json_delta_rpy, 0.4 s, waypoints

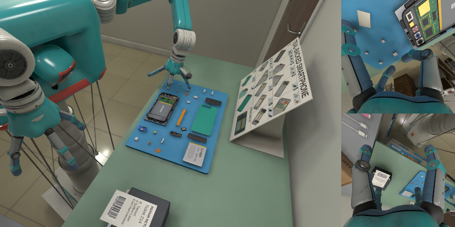R 356 -150 223, 0 0 -100, 0 100 0, 126, tips 0 -73 123, 72 0 123, 0 72 123, -72 0 123. L 277 392 49, -19 -10 -98, 47 -88 0, 23, tips 0 18 110, 95 0 109, 0 -18 110, -93 0 111. Camera 692 -221 592, -38 60 -70, 81 59 6

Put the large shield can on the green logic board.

{"right": {"position": {"x": 0.0, "y": -0.1, "z": 0.0}}, "left": {"position": {"x": 36.3, "y": 16.0, "z": -0.9}, "rotation": {"roll": 1.1, "pitch": -2.1, "yaw": 24.9}, "grip": 0.19, "thumb": {"thumb_x": 0.0, "thumb_y": 0.2, "thumb_z": 0.7}, "index": {"index_x": 2.0, "index_y": 0.0, "index_z": -0.9}, "middle": {"middle_x": 0.0, "middle_y": -0.9, "middle_z": 0.7}, "ring": {"ring_x": -2.3, "ring_y": 0.0, "ring_z": -2.3}}}
